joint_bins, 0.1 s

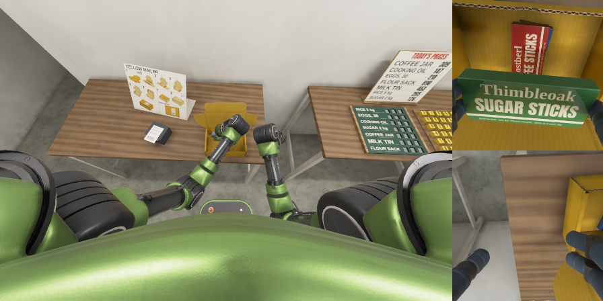R joints -13 -8 124 -44 -101 -85, 463 -222 198, 35 0 -94, -1 100 0, 77, tips 0 -47 145, 12 46 147, -12 46 147. L joints -36 13 90 -43 -110 -61, 527 10 141, 30 -3 -95, 2 100 -2, 121, tips 0 70 146, 12 -68 147, -12 -68 147. Torso joints 708. Base. Head 0 66. Camera 92 -1 910, 41 0 -91, 0 -100 0

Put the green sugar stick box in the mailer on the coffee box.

128 128 128 128 128 128 157 128 128 128 128 128 128 128 128 128 129 130 115 130 137 135 215 128 128 128 128 128 128 128 128 128 128 128 128 128 128 128
